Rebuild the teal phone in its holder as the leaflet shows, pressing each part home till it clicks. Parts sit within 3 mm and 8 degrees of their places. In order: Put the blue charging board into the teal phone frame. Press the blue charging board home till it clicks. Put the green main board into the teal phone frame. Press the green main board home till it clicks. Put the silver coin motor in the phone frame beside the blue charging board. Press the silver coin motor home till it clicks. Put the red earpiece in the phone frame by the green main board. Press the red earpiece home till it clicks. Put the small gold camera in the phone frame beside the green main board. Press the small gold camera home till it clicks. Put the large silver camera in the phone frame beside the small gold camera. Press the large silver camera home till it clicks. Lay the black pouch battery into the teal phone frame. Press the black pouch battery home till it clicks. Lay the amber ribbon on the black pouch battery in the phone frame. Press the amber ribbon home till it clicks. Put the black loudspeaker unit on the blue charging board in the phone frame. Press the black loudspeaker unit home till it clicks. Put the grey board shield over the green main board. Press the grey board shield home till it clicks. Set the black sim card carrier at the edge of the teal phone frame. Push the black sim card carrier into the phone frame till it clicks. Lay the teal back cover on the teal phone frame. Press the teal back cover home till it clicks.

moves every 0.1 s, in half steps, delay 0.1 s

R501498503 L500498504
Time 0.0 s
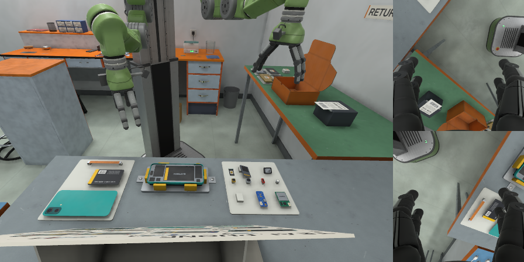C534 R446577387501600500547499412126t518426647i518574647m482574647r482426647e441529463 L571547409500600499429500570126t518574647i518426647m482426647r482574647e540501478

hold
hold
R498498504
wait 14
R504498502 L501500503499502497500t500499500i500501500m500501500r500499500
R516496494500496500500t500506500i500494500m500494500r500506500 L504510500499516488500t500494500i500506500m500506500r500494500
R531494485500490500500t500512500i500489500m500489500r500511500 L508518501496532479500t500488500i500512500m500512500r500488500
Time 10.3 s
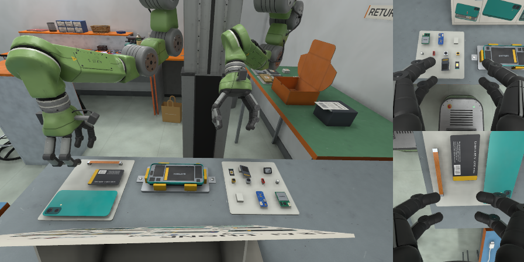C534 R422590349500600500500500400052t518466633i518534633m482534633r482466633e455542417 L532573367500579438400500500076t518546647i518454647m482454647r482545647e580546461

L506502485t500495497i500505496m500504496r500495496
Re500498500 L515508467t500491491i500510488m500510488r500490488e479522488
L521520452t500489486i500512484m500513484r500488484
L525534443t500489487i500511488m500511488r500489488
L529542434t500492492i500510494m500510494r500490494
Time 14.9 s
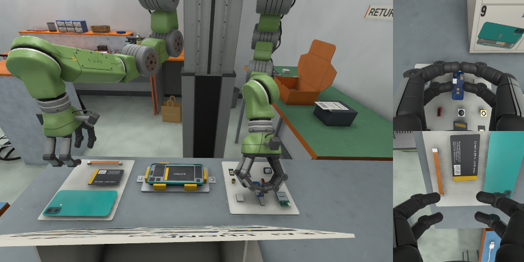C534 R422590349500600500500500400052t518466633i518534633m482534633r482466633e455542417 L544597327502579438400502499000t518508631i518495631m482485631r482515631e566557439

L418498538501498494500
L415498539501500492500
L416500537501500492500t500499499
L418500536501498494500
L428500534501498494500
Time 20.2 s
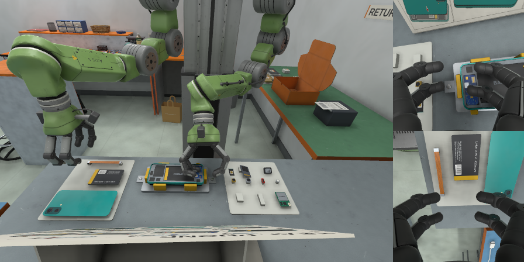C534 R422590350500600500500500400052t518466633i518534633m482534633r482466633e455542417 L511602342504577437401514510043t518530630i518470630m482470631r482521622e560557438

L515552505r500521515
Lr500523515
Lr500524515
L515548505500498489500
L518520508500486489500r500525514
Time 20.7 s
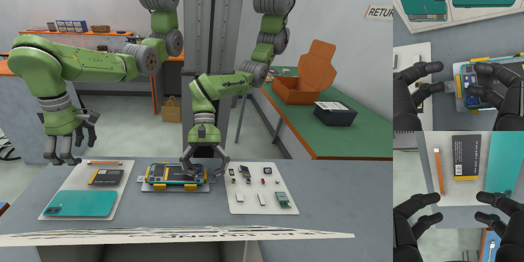C534 R422590350500600500500500400052t518466633i518534633m482534633r482466633e455542417 L511601342503578438401513511043t518529630i518470630m482470631r482522624e560557438

L519492511500476491500
L512482507497482492500r500522510
L508478501t500496500i500503500m500503500r500505504
L521482492t500495500i500505500m500505500r500495497
L543490486497498501500m500505500r500485494
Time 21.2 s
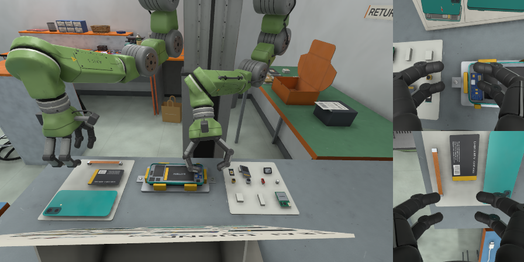C534 R422590348500600500500500400052t518466633i518534633m482534633r482466633e455542417 L514597343513578439401516500040t518527630i518472630m482471631r482538636e559556437

L565496481498498505500t500499500i500502499m500503499r500496500
L582498473499500508500i500501500m500501500r500501498
L588500469500500509500r500497498
L588500469499500508500t500499500r500498498
L588498469499500508500r500496499
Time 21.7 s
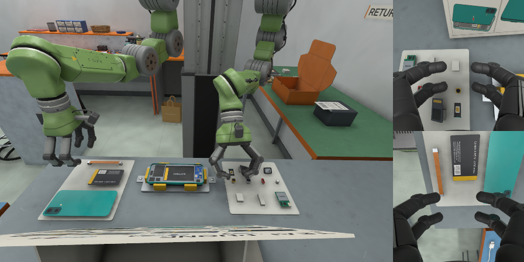C534 R422590349500600500500500400052t518466633i518534633m482534633r482466633e455542417 L534596336508579439400510499034t518525630i518475630m482475630r482529631e564557441

L587498471499500508500i500502499m500502499
L587500471499500508500t500498499i500505498m500505498r500496498
R501498503 L587504471500498509500t500501500i500500501m500501500r500499500e505496493
L574510476499498506500t500501500m500499501r500499500e505498489
L554516482498500504500i500498501r500499501e504502491
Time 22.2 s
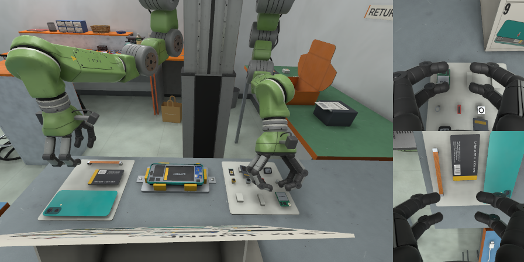C534 R422590349500600500500500400052t518466633i518534633m482534633r482466633e455541417 L557597327502579439400501499031t518524630i518477630m482477630r482525630e567557441

L533516489499500502500i500499500
L520510494
L509504500
hold
hold
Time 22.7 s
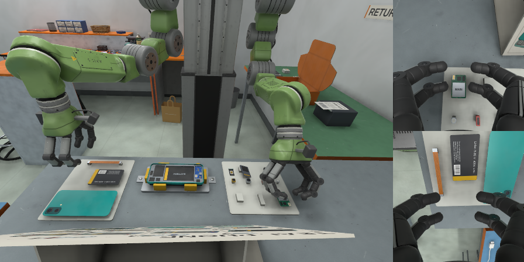C534 R422590349500600500500500400052t518466633i518534633m482534633r482466633e455541417 L564600324501579439400500499033t518525630i518476631m482476630r482524630e568557440

hold
L501512503
L500524504
L500522504
L498514504t500497500i500503500m500503500r500497500
L501508503t500491500i500508500m500508500r500492500
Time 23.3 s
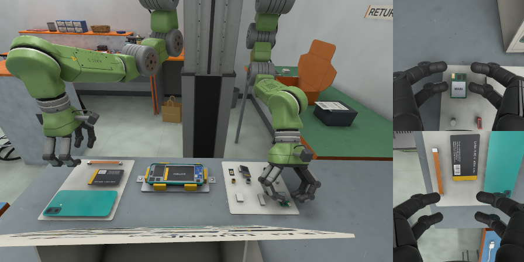C534 R422590349500600500500500400052t518466633i518534633m482534633r482466633e455541417 L564604325501579439400500499033t518525630i518476631m482476630r482524630e568558440

L501504503t500499500i500501500m500501500r500499500
Lt500498499i500504498m500504498r500496498
Lt500499500i500504500m500501500r500499500
Lm500500501r500500501
Lt500497501i500504501m500499501r500501501
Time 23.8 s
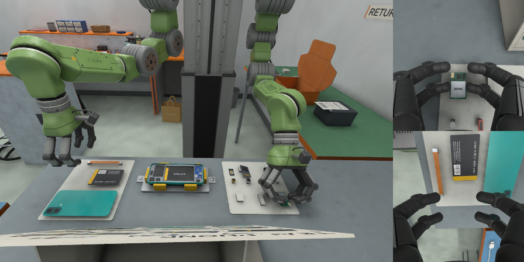C534 R422590349500600500500500400052t518466633i518534633m482534633r482466633e455541417 L564605325501579439400500499022t518519630i518482630m482481630r482520630e568559441

Lt500496500i500504500
Lt500496500
Lt500499500i500501500m500501500r500499500
Lt500500499i500503498m500505498r500495498
L502494501t500500501i500500501m500502500r500498500
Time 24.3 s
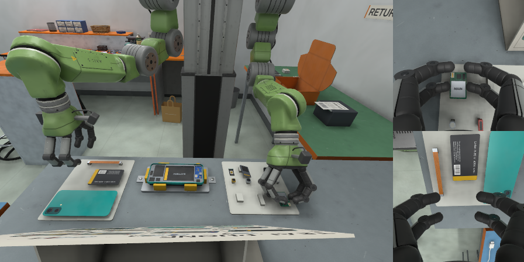C534 R422590349500600500500500400052t518466633i518534633m482534633r482466633e455541417 L564605325501579439400500499012t518515630i518487630m482480631r482520631e568559441

L502488501t500501500i500501500
L501484503t500499499i500503499m500504498r500496498
L501482503t500497497i500506496m500508496r500492496
L499482502t500496498i500507496m500509496r500491496
L499484502
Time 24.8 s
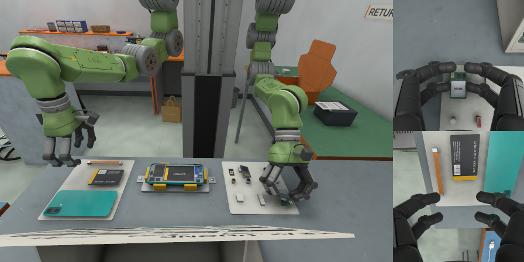C534 R422590349500600500500500400052t518466633i518534633m482534633r482466633e455541417 L564602325501579439400500499008t518514629i518490629m482481631r482519631e568558441

L502490501
Li500501500
hold
hold
L487486505
L467476510
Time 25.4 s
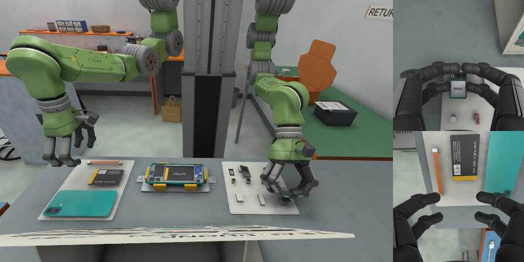C534 R422590349500600500500500400052t518466633i518534633m482534633r482466633e455541417 L564600325501579439400500499000t518511628i518495627m482481631r482519631e568557440

L445480515
L426490520
L412494522
L402498524
L397498525
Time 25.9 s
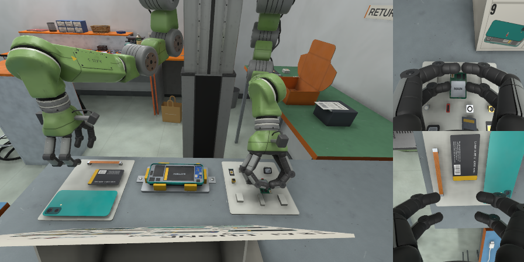C534 R422590349500600500500500400052t518466633i518534633m482534633r482466633e455541417 L547596329501579438400501499000t518511628i518495627m482481631r482519631e567557441

L397500525
L397498525
L397500525
L397500525
L397498525
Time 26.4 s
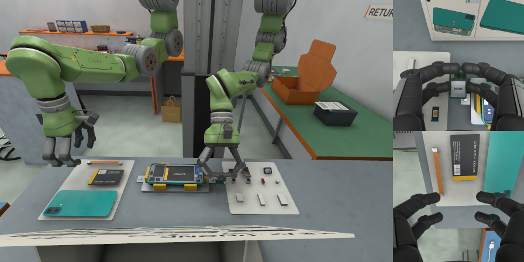C534 R422590349500600500500500400052t518466633i518534633m482534633r482466633e455541417 L518596335501579438400501499000t518511628i518495627m482481631r482519631e561557437

L397498525
L399500525
L404498523
L413500523
L433506518
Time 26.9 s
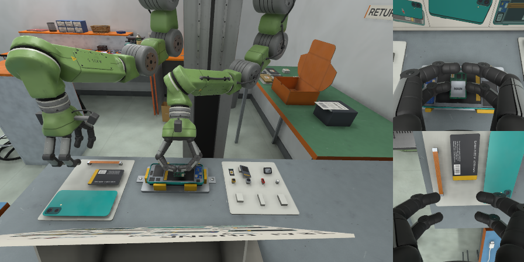C534 R422590349500600500500500400052t518466633i518534633m482534633r482466633e455541417 L490597341502579438400501499000t518511628i518495627m482481631r482519631e548554430

L452512514
L472512509
L484508506
L494502504499500502500
hold
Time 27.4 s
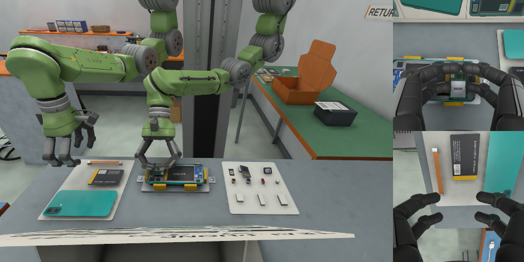C534 R422590349500600500500500400052t518466633i518534633m482534633r482466633e455541417 L477599344501579438400501499000t518511628i518495627m482481631r482519631e540553427

hold
L504500502i500499500m500508496r500492496
L504504502t500501500i500498501m500507496
Lt500502501m500507497r500493497
L502502501i500498501m500506497r500494497
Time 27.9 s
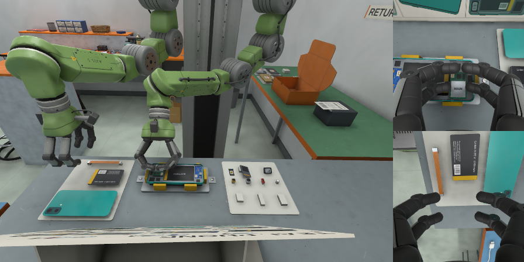C534 R422590349500600500500500400052t518466633i518534633m482534633r482466633e455541417 L477600344501579438400500499002t518512628i518494627m482481631r482519631e540553428

Lt500503501i500495502m500504498r500496498
Lt500506501i500490503m500500499r500500499
Lt500508502i500487503m500498500r500502500
Lt500507501i500489502m500497500r500503500
hold
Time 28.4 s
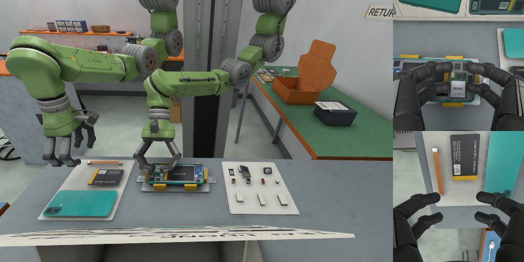C534 R422590349500600500500500400052t518466633i518534633m482534633r482466633e455541417 L477600344501579438400500499021t518520630i518483630m482480630r482520630e540554427

Lr500503501
Lr500503501
L501498503
L501492503
L501488503t500502500i500497500m500498500r500505501
L502486501t500508501i500492500m500492500r500508500
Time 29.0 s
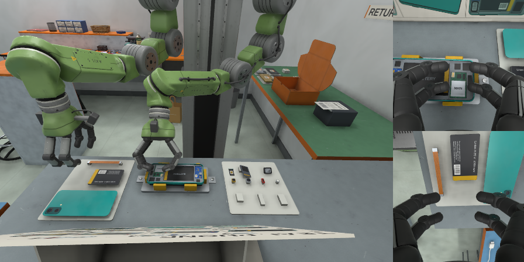C534 R422590349500600500500500400052t518466633i518534633m482534633r482466633e455541417 L477599344501579438400500499028t518522630i518478631m482478631r482523631e540553427

L504488502
L504492502t500505500r500504500
Lr500501500
hold
hold
L495498502500500504500
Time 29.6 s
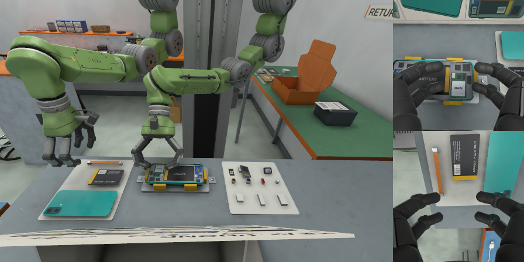C534 R422590349500600500500500400052t518466633i518534633m482534633r482466633e455541417 L477598344501579438400500499044t518530631i518470631m482470631r482530631e540553427

L488496501500500511500
L480496500499502517500
L474498499499502522500
L478500499501500518500
L485498500501500513500
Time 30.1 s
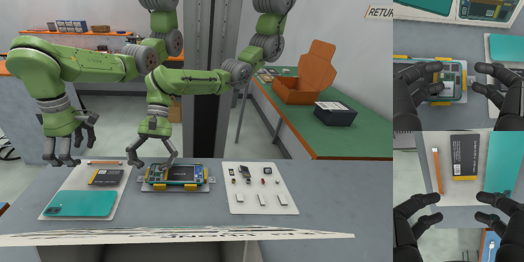C534 R422590349500600500500500400052t518466633i518534633m482534633r482466633e455541417 L472597344490578438401487499044t518530631i518470631m482470631r482530631e541554428

L493502501
L499510502
L504514500499496502500
L509516500499490502500
L512522499500488500500
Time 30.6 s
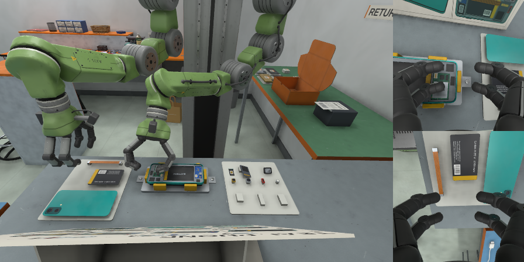C534 R422590349500600500500500400052t518466633i518534633m482534633r482466633e455541417 L470599343488577438402482497044t518530631i518470631m482471630r482530631e541555427

L512532499501488498500
L511540500500490500500m500497503
L511544500502490501500m500495506
L510546502502492501500m500493508
L509546504m500491511
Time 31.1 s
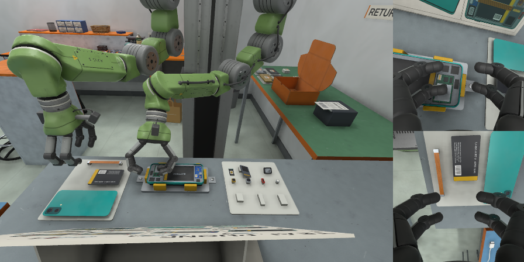C534 R422589349500600500500500400052t518466633i518534633m482534633r482466633e455541417 L472601342494577437402483488044t518530631i518470631m482476623r482530631e538554426

Lm500488512
L507546505m500486513
Lm500484514
Lm500482515
L505542504
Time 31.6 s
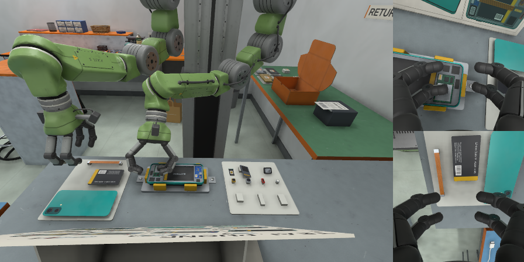C534 R422589349500600500500500400052t518466633i518534633m482534633r482466633e455541417 L472601342494578437402483488044t518530631i518470631m482476624r482530631e538554426

L499520508499510502500m500482514
L491496509499522502500m500482512
L495486507497518501500
L504480502497508503500t500496500i500503500m500500502r500497500
L528484501497502503500t500490500i500509500m500508496r500491500
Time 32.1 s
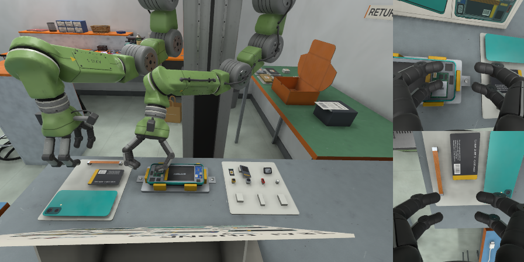C534 R421590349500600500500500400052t518466633i518534633m482534633r482466633e455542417 L470598344488579439401484499044t518530631i518470631m482464637r482530631e540554427

L554490502496500498500t500487500i500512500m500511494r500488500
L578496502498500495500i500511500m500508496r500489500
L595498498500500496500t500494500i500506500m500507498r500494500
L605500496500500496500t500502500i500504500m500506499r500496500
L605500496499500493500t500502500m500506500
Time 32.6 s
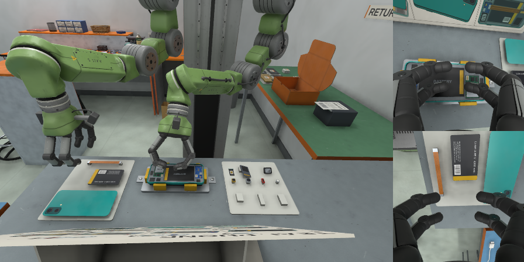C534 R422590349500600500500500400052t518466633i518534633m482534633r482466633e455541417 L489596343489578439401486500017t518516631i518483631m482477631r482517631e551557432

L605500496499500493500t500499500m500505500
L606500497501500494500t500501499i500502499m500502499r500498499
L606500499500498496500t500498499i500504498m500504498r500495498
L606500499500498496500t500500499i500501499m500501499r500499499
L605502496499500493500t500497500i500503499m500504499r500497499
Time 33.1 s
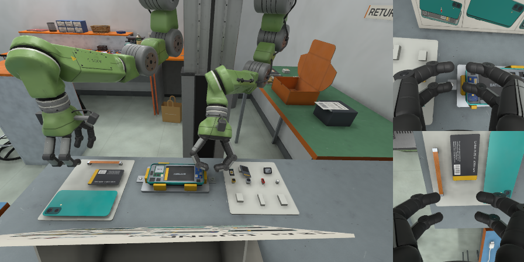C534 R422590349500600500500500400052t518466633i518534633m482534633r482466633e455541417 L518596342493579439400491500014t518517630i518487630m482483630r482513630e564558442

L605502496499500493500t500499501i500498501m500501501r500503501
L604500498501498494500t500499501
L604500498501498494500i500497501
L605500496499498493500
L602502497499500493500
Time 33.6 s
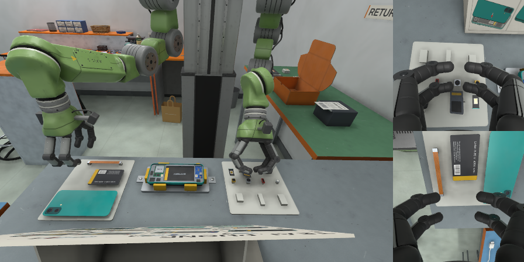C534 R422590349500600500500500400052t518466633i518534633m482534633r482466633e455541417 L546596341497579439400496500014t518516631i518485630m482485631r482515630e570558452

L586508499
L566514499500498496500
L544514500
L523512502
L510506502
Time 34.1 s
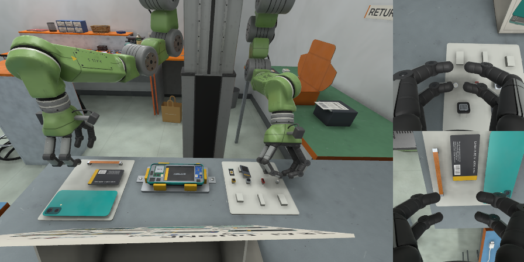C534 R422590349500600500500500400052t518466633i518534633m482534633r482466633e455541417 L565599340500579438400499500015t518516631i518485631m482485631r482515631e569558455

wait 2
L501500503
hold
L501508503
L501516503
L501520503
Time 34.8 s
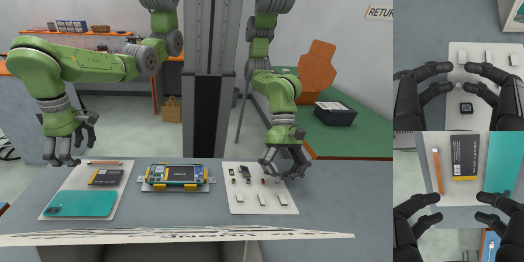C534 R422590349500600500500500400052t518466633i518534633m482534633r482466633e455541417 L566600340500579439400500499015t518516631i518485631m482485631r482515631e569559455

L501518503
L499512502
L500506500
hold
hold
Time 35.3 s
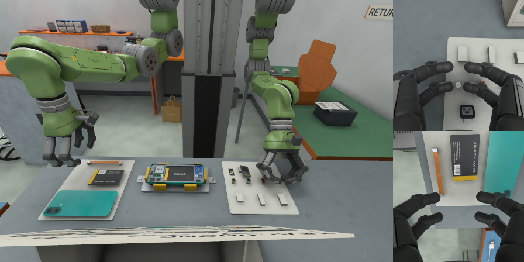C534 R422590349500600500500500400052t518466633i518534633m482534633r482466633e455541417 L565605340500579439400500499015t518516631i518485631m482485631r482515631e569560456

Lt500496500i500503500m500503500r500497500
Lt500494500i500505500m500505500r500495500
Li500505500m500505500r500495500
Lt500496500i500505500m500505500r500495500
Lt500497500i500505500m500505500r500495500
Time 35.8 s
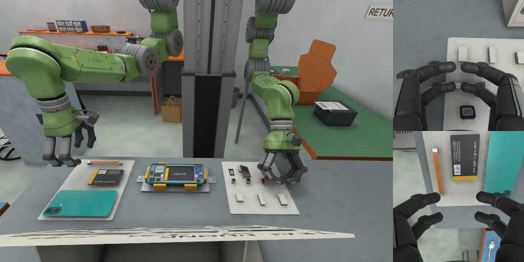C534 R422590349500600500500500400052t518466633i518534633m482534633r482466633e455541417 L565605340500579438400500499004t518510631i518490631m482490631r482510631e569560455

Lt500497500i500505500m500501500r500499500
Lt500496500i500505500m500500499r500500499
L501494503t500500499i500501499m500503498r500497498
L501488503t500499498i500504497m500507497r500493497
L501484503t500500498i500502498m500505498r500495498
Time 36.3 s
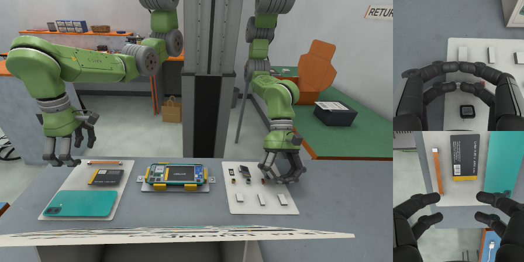C534 R422590349500600500500500400052t518466633i518534633m482534633r482466633e455541417 L565604340500579439400500499000t518507631i518493631m482490631r482510631e569559456

L501482503
L502482501
L502486501
L499492502
L499496502
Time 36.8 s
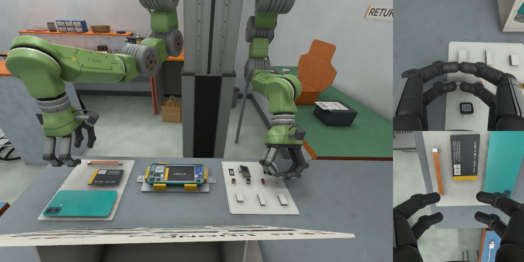C534 R422590349500600500500500400052t518466633i518534633m482534633r482466633e455541417 L566600340500579438400500499000t518508630i518494630m482490631r482510631e569559455

hold
hold
L488488501
L471480500
L449482497
L430490495
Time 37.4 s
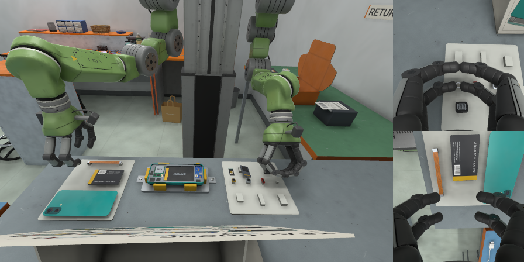C534 R422590349500600500500500400052t518466633i518534633m482534633r482466633e455541417 L562598340500579438400500499000t518508630i518494630m482490631r482510631e569558455

L417496496
L408498494
L405498493
L404498495
L404498495
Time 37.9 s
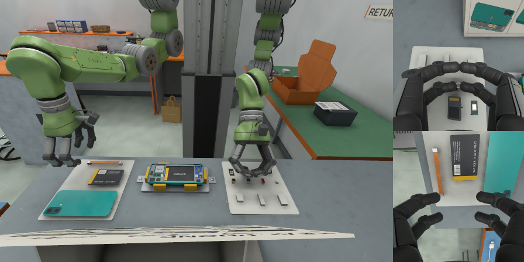C534 R422590349500600500500500400052t518466633i518534633m482534633r482466633e455541417 L539596338501579438400500499000t518508630i518494630m482490631r482510631e568559447

L404498495
L410500495
L419502495
L435506498
L452508499
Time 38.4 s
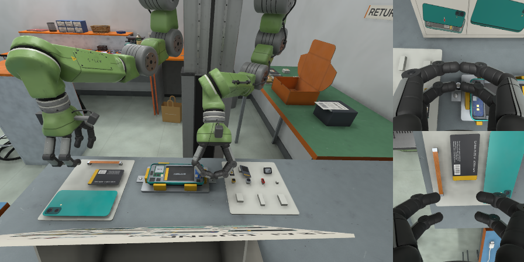C534 R422590349500600500500500400052t518466633i518534633m482534633r482466633e455541417 L514597336501579438400500499000t518508630i518494630m482490631r482510631e559558435

L471508500
L487504501
hold
L501500503
hold
